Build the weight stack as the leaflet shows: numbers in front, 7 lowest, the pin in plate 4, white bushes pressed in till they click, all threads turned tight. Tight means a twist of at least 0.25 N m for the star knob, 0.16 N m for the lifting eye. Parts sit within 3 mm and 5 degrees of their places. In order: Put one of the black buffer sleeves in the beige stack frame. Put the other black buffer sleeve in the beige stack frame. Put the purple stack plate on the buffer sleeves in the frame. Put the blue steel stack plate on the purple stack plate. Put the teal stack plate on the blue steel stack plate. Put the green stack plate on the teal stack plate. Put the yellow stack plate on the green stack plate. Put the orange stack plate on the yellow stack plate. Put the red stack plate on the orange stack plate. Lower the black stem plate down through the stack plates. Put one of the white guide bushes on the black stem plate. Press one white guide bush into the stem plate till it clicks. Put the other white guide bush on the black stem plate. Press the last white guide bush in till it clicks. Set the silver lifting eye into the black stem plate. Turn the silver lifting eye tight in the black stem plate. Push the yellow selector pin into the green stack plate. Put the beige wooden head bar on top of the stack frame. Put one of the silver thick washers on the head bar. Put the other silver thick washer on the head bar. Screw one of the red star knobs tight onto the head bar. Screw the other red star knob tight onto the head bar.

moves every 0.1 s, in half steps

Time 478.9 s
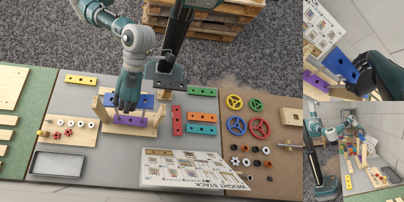C569 R494637301481598501493499400042t514520624i521577626m505577626r488574621l472572609e456613387

R508488503495500513500
R508488503495500513500
R506488503495500513500
R504490504495502513500
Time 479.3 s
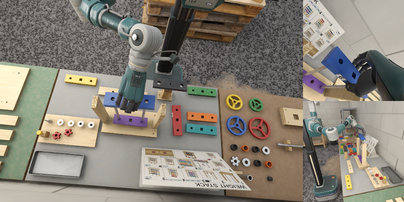C569 R495637301474596498493496400042t514520624i521577626m505577626r488573621l472572609e457613386

R502490504495502513500
R504492504497500510500
R506490503497500506500t504542483m500483494r500496500
hold
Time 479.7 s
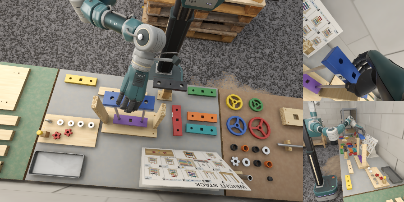C569 R495637301467594496493493401042t515520624i521577626m505577626r488573622l472572609e457613385

R504490504
hold
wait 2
R502492504
R503492506
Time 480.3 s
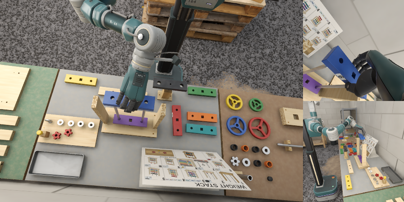C569 R495637301467594496493493401042t515520624i521577626m504577626r488573622l472572609e457613385

hold
hold
hold
R504498502500498504500
R504506502503496506500
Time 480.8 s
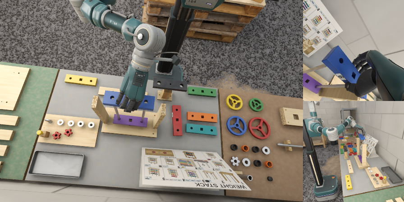C569 R495637301467594496493493401042t516520624i521577626m504577626r488572622l472572609e457613385

R504512504502496504500
R504514504
R504520504e493506511
R502528504500500498500e493510513
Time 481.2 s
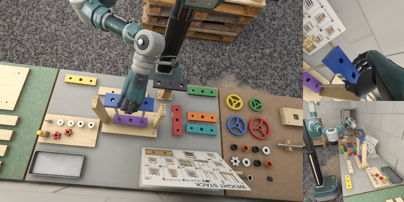C569 R495642301465594496495494400042t516520624i521577626m504577626r488573622l472572609e457615386

R502544504499500494500e492514517
R502558504499500492500
R500570504499500494500
R500576504499500494500
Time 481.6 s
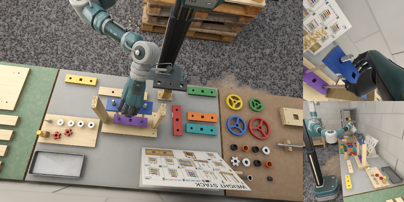C569 R495654301469595496495494400042t516520624i521577626m504577626r488573622l472572609e456619389

R502582504t501542484r500496499
R502588504
R502594504
R502590504e509530505
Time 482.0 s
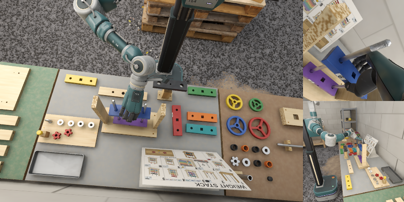C569 R494675301470595496495494400042t516520624i521577626m504577626r488573621l472572609e457627391

R502584504e508526503
R502584504e512532503
R502584504e514534500
R502580504e516534500
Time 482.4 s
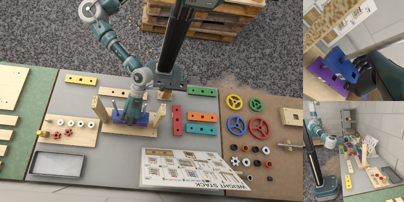C569 R494692302470595496495494400042t515520624i521577626m504577626r487573621l472572609e459633392

R502564504e514528498
R502546504e512520499
R502526504e508512497
R502516504498500502500e506508497
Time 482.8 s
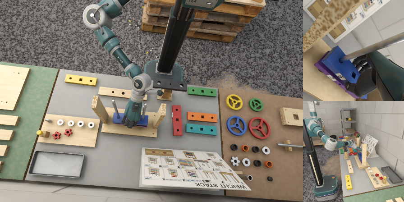C569 R494707302470595495495494400042t515520624i521577626m504577626r487573621l472572609e462638392

R502512504e506508497
R502510504e506508497
R502504504e504504498
Rt500542483m500483493r501497500e502500496
